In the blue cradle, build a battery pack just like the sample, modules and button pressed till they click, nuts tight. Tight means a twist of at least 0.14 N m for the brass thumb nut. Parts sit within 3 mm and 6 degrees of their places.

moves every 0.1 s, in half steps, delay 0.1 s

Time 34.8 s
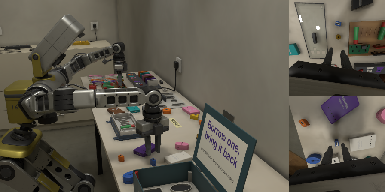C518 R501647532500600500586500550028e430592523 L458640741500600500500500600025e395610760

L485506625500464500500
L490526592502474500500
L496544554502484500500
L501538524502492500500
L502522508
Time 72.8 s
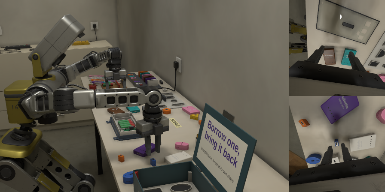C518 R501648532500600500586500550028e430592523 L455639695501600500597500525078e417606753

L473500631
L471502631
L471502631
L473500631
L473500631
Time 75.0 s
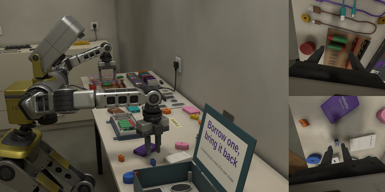C518 R501647532500600500586500550028e430592523 L433648794500600500597500524078e372614761

L500524498
L500524500
L498518500
L500510500
hold
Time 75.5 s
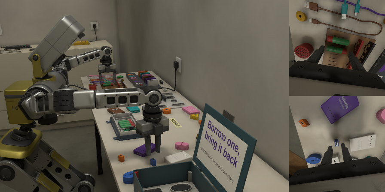C518 R501647532500600500586500550028e430592523 L433654793500600500597500525078e371614761

hold
hold
L500500500500500500472
hold
hold
hold
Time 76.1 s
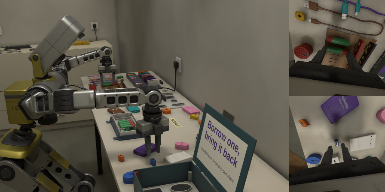C518 R501647532500600500586500550028e430592523 L433655793500600500597500525064e371614761

L500490500
L500474500
L502450490
L507426472
Re500500498 L514430439e514504501
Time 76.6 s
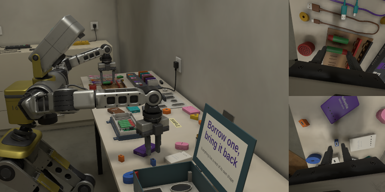C518 R501647532500600500586500550028e430592523 L434649793500600500597500525064e372613761

L522462403e504508500
L527490381
L527500373
L527500373
L527502373
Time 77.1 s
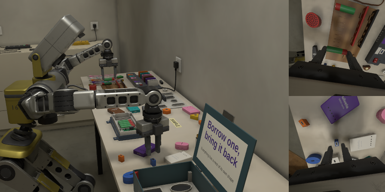C518 R501648532500600500586500550028e430592523 L439639767500600501597500525064e374614761

L527502371
L529502371
L529502371
L527502371
L527502371e587480485
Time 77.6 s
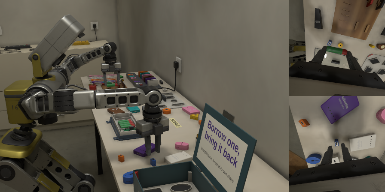C518 R501647532500600500586500550028e430592523 L448639730500600501597500525064e391611761

L529502371
L529500371
L527502369
L527502371
L527502371e605474432
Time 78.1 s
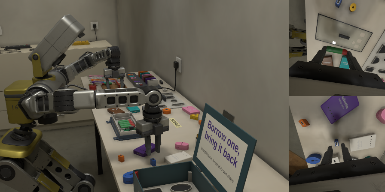C518 R501647532500600500586500550028e430592523 L455639695500600501597500525064e420605751

L527502371
L529500373498498500500
L529500373
L529500373
L527500373e562482390
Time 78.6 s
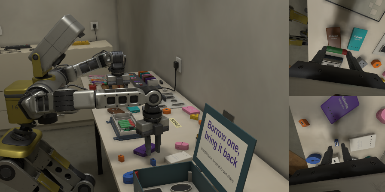C518 R501647532500600500586500550028e430592523 L462639664500600501597500526064e441600731

L527500373e550482386
L524512391e536494401
L517534427e522508435
L511540464e511516472
L506528488
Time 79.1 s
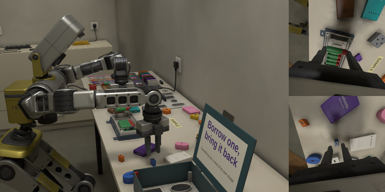C518 R501648532500600500586500550028e430592523 L468644634500600500597500526064e453599703

L502514498
hold
hold
hold
L502512498500502500500
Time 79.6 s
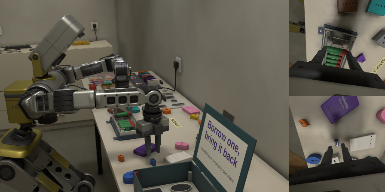C518 R501647532500600500586500550028e430592523 L469646633500600500597500526064e454600703

L502526498
L500532498
L500530500
L500520500
L500512500
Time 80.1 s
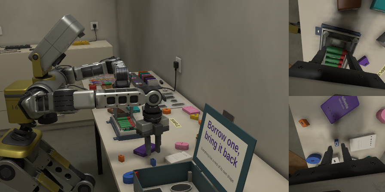C518 R501647532500600500586500550028e430592523 L469653633500600500597500525064e454603703

hold
hold
L500502500500500500510
L500502500500500500506
hold
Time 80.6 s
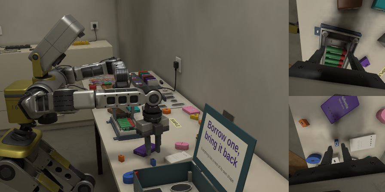C518 R501647532500600500586500550028e430592523 L469654633500600500597500525073e454604704

R500500500
L502498500
L502484500
L500462504500498500500
L493436526500486500500
L488424556500470500500
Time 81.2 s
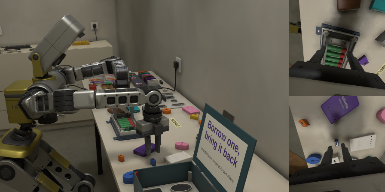C518 R501648532500600500586500550028e430592523 L468648634500600500596500526070e453600705

L479448591500452500500e465472583
L472482617500438500500e450486608
L471500629500432502500
L471502631500430502508
L469500631502428502500
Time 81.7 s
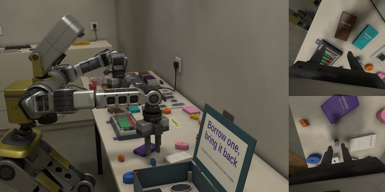C518 R501647532500600500586500550028e430592523 L463639658501600499575500566070e443597727

L469500633502428502500
L471502633500428500500
L471502631500430500500
L469500631502430502500
L469500633502430502500
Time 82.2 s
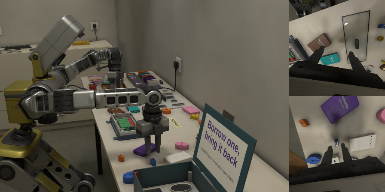C518 R501647532500600500586500550028e430592523 L455639694501600499518501598078e416603753

L471500633502428500500
L471500631500428500500
L471500631500430502500
L471502633502430502500
L471502633502430500500
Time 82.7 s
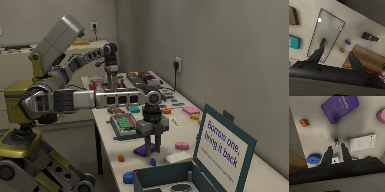C518 R501647532500600500586500550028e430592523 L447639730500600499453501588078e387611761

Re500500500 L471500633502430500500e448522498
L471500633502428502500e460516500
L473502633502428500500e472502499
L471502633502430500500
L471500633502430500500
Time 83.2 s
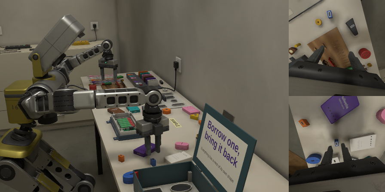C518 R501647532500600500586500550028e430592523 L438639765500600499408500539078e373615761

L473502633502430502500
L475508627502434502500
L482530593502452500500
L488550554502470500500
L497542526
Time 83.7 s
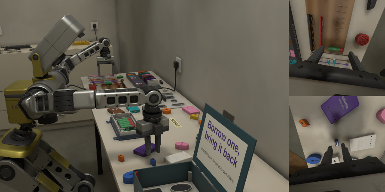C518 R501647532500600500586500550028e430592523 L431642798500600499402500481078e375614761

L500524508
L502508500502500500500
hold
hold
L500510504
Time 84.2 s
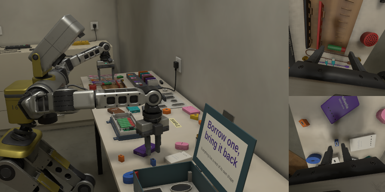C518 R501647532500600500586500550028e430592523 L430648801500600500403500475078e374614761

L500522506500498500500
L498526504
L498524502
L500516500
L502510500
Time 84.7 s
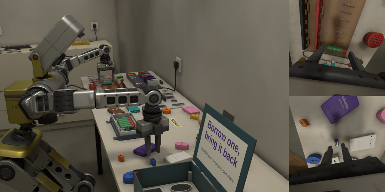C518 R501647532500600500586500550028e430592523 L430653802500600500403500474078e373614761

hold
hold
hold
L500500500500500500472
hold
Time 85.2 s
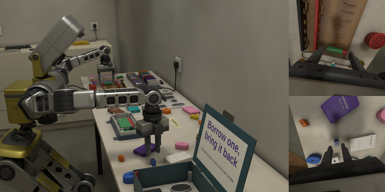C518 R501647532500600500586500550028e430592523 L430655802500600500403500474078e373614761

hold
hold
L500490500
L500474500
L504450488500506500500
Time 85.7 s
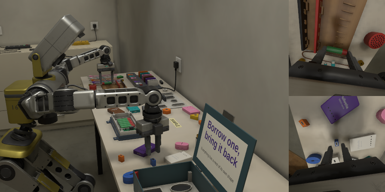C518 R501647532500600500586500550028e430592523 L430652802500600500403500474064e373614761

L507424468500518500500
L514430437500534500500
Re500500500 L522462401500554500500e492508498
L527490379500568500500e488510498
L529500371498572500500e494506498
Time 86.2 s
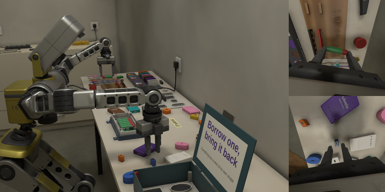C518 R501647532500600500586500550028e430592523 L434639785500600501400500506064e374614761

L529502371498572502500
L529502371498572502500
L529502369498572500500
L529502369498572500500
L529502369498572500500
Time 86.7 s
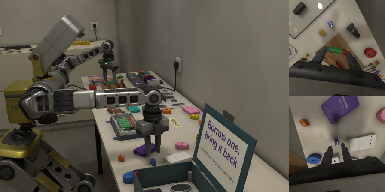C518 R501647532500600500586500550028e430592523 L442639750500600501426499567064e376614761

L529502369498572500500
L529502369498572502500
L531502369498572502500
L531502369498572500500e599474478
L529500369498570500500
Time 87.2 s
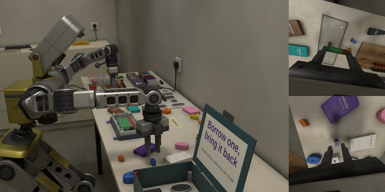C518 R501647532500600500586500550028e430592523 L450639715500600501484499599064e396610760

L529500371498570500500
L529502371498572502500
L529502371498572502500
L529500371498570500500e603478416
L529500371498570500500
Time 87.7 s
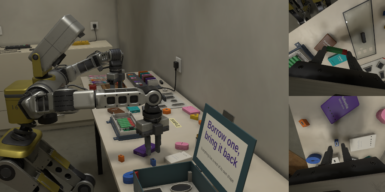C518 R501647532500600500586500550028e430592523 L458639680499600501549500587064e427604746

L529500371498570498500
L529500371498572498500
L529500373498572500500
L526512393500560500500
L519532427500540498500
